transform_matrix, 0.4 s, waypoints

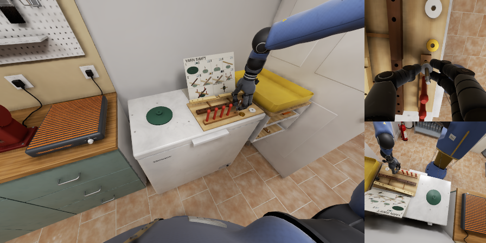R 715 -395 92, 0 0 -100, -95 -31 0, 16, tips 0 -20 176, 15 19 178, -15 19 177. Base. Head -4 46. Camera 137 -12 574, 69 -4 -72, -6 -100 0
matrix: 0.307 -0.952 -0.004 0.715 -0.952 -0.307 0.004 -0.395 -0.005 0.002 -1.000 0.092; gripper: 0.016; thumb: 0.000 -0.020 0.176; index: 0.015 0.019 0.178; middle: -0.015 0.019 0.177
base: 0.000 0.000 0.000
head: -0.061 0.802

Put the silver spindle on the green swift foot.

matrix: 0.307 -0.952 0.005 0.716 -0.952 -0.307 -0.003 -0.375 0.005 -0.004 -1.000 0.162; gripper: 0.002; thumb: 0.000 0.000 0.168; index: 0.015 0.003 0.172; middle: -0.015 0.004 0.172
base: 0.000 0.001 0.000
